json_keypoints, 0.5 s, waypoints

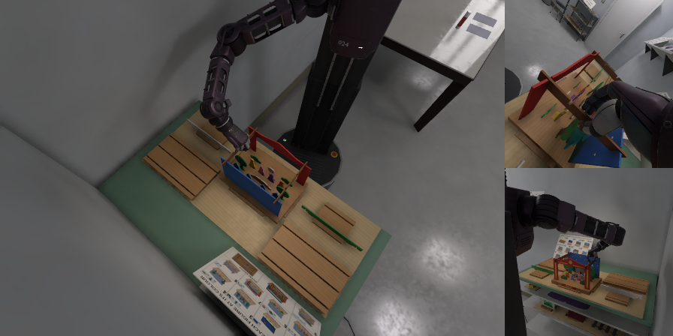R 500 -286 1055, 0 2 -100, 22 97 2, 17, tips 13 24 104, 20 54 105, 6 54 105, -8 34 54, -18 33 49. Base. Camera 975 -73 1953, -40 -14 -90, -33 94 0
{"arm": {"points": [499.6, -288.6, 1175.0, 495.6, -304.3, 1054.7, 503.9, -267.7, 1055.5], "thumb": [12.6, 23.9, 104.1], "index": [20.3, 53.8, 105.0], "middle": [5.6, 54.2, 105.5], "ring": [-8.1, 34.4, 53.5], "little": [-17.7, 32.7, 49.1]}, "base": [0.0, 0.0, 0.000]}

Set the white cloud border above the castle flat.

{"arm": {"points": [491.9, -306.5, 1197.7, 485.7, -321.1, 1077.3, 499.0, -286.7, 1078.1], "thumb": [12.6, 25.0, 104.1], "middle": [5.7, 54.1, 105.5], "ring": [-8.1, 33.3, 55.7], "little": [-17.7, 32.6, 49.8]}, "base": [0.1, 0.1, 0.000]}
